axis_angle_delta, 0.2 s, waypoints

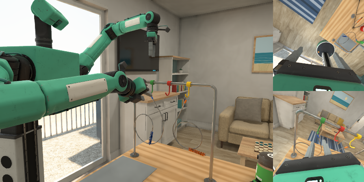R 558 -29 327, 38 87 -33, 84 -17 52, 28. L 536 325 532, 0 0 -100, 0 -100 0, 110. Base. Camera 676 -753 433, -21 97 -12, 98 21 1

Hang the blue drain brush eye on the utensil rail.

right position: -2.3 -5.2 2.0; rotation: -0.91 0.42 -0.02 4.5
left position: 0.0 0.0 0.0; rotation: 0.49 -0.87 0.01 0.1
